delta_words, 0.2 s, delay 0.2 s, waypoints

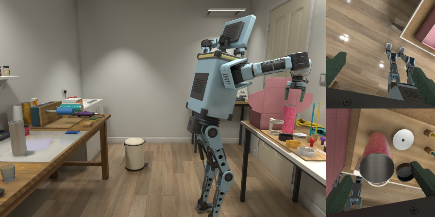R 930 211 1514, -10 99 -6, 48 0 -88, 96. L 714 -64 2083, 0 100 0, 24 0 -97, 110. Base. Camera 472, 0 18 98, 100 0 0

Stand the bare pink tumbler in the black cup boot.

R left 16 down 8 away 2 tipaway 0 L right 1 down 1 tipaway 0 B500500500
